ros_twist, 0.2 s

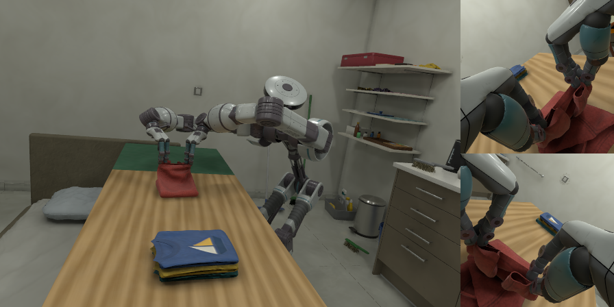R 805 -246 135, 8 26 -96, 28 92 27, 0, tips 20 51 153, 33 65 155, 6 65 154. L 689 -187 132, 26 11 -96, -77 -57 -27, 0, tips 21 -49 153, 30 -64 155, 6 -61 154. Base. Camera 1723 971 551, -74 -64 -22, -67 74 11

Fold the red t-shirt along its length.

right_twist: {linear: {x: -0.013, y: -0.023, z: 0.007}, angular: {x: -0.02, y: 0.00, z: 0.00}}
right_gripper: {position: 0.000}
right_thumb: {thumb_x: 0.000, thumb_y: 0.000, thumb_z: 0.000}
right_index: {index_x: 0.000, index_y: 0.000, index_z: 0.000}
right_middle: {middle_x: 0.000, middle_y: 0.000, middle_z: 0.000}
left_twist: {linear: {x: -0.009, y: -0.023, z: 0.006}, angular: {x: -0.04, y: 0.05, z: 0.00}}
left_gripper: {position: 0.000}
left_thumb: {thumb_x: 0.000, thumb_y: 0.000, thumb_z: 0.000}
left_index: {index_x: 0.000, index_y: 0.000, index_z: 0.000}
left_middle: {middle_x: 0.000, middle_y: 0.000, middle_z: 0.000}
cmd_vel: {linear: {x: 0.000, y: 0.000}, angular: {z: 0.00}}
